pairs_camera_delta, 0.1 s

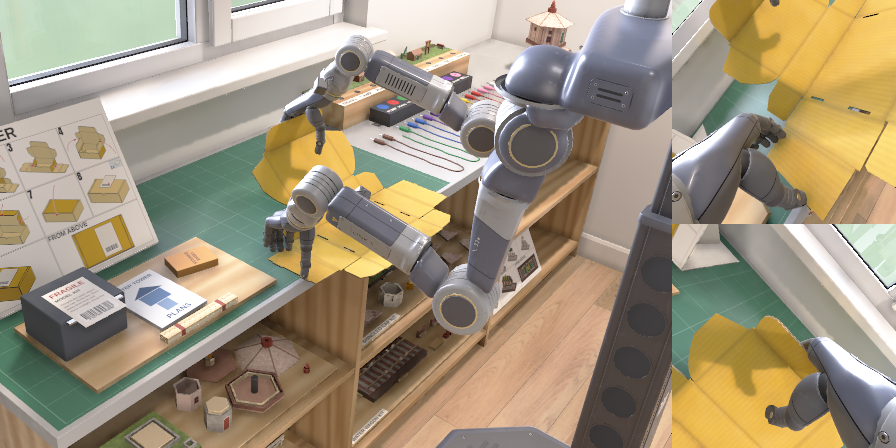R -72 -169 1637, 0 89 47, -91 -19 37, 58, tips 15 11 124, 21 85 125, 4 83 125, -13 84 122, -27 87 109. L -79 65 1463, -7 86 51, 42 49 -77, 80, tips 15 1 124, 21 -94 125, 4 -95 125, -12 -94 122, -27 -93 108. Base. Camera 1572, 6 -86 -50

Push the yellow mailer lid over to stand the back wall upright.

R: position x=+30 y=-8 z=-19 rotation rx=-0.1 ry=-4.6 rz=+0.3 grip=+7 thumb thumb_x=+0 thumb_y=-4 thumb_z=+0 index index_x=-1 index_y=+4 index_z=+0 middle middle_x=+0 middle_y=+4 middle_z=+0 ring ring_x=+0 ring_y=+4 ring_z=+0 little little_x=+0 little_y=+3 little_z=+0 | L: position x=+1 y=+15 z=+8 rotation rx=-0.4 ry=+0.6 rz=-0.7 grip=-3 thumb thumb_x=+0 thumb_y=-7 thumb_z=+1 index index_x=+0 index_y=+0 index_z=+0 middle middle_x=-1 middle_y=-8 middle_z=+1 ring ring_x=+0 ring_y=+0 ring_z=+0 little little_x=-1 little_y=-2 little_z=-1 | base forward=+0 left=+0 turn_left=+0.0
